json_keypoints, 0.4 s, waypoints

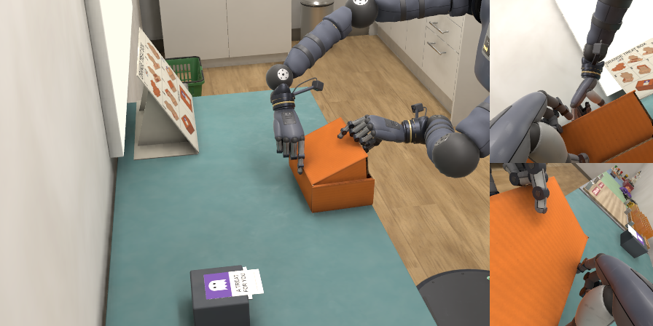R 616 -22 70, 0 0 -100, -11 99 0, 69, tips 14 -11 123, 14 104 124, 6 43 74, -10 40 66, -22 39 60. L 473 3 121, 74 -19 -64, -66 -6 -75, 37, tips 15 -11 125, 15 -82 125, 6 -43 73, -10 -40 66, -22 -39 59. Base. Camera 843 1507 952, -5 -87 -50, -100 8 -4
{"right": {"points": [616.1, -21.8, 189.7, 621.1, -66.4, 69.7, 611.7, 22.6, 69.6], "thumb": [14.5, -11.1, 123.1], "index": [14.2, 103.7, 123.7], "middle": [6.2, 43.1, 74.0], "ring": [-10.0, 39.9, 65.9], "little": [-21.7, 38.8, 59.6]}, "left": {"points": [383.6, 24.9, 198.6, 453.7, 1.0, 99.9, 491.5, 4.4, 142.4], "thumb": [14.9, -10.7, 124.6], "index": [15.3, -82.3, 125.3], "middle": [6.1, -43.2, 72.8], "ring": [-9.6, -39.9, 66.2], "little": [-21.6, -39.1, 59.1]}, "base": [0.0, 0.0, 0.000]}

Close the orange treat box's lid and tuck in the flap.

{"right": {"points": [613.8, -20.6, 188.2, 617.8, -57.4, 68.2, 609.2, 16.5, 68.3], "thumb": [18.9, -10.2, 124.0], "index": [20.0, 96.7, 126.5], "middle": [6.2, 43.2, 73.5], "ring": [-10.0, 39.9, 66.0], "little": [-21.3, 38.9, 59.1]}, "left": {"points": [389.4, 25.1, 195.6, 460.7, 1.1, 98.5, 495.7, 4.3, 137.7], "thumb": [14.9, -15.5, 124.8], "index": [15.3, -82.5, 125.3], "middle": [6.0, -44.2, 78.6], "ring": [-9.6, -39.8, 66.2], "little": [-21.5, -39.1, 59.1]}, "base": [0.1, 0.0, 0.000]}
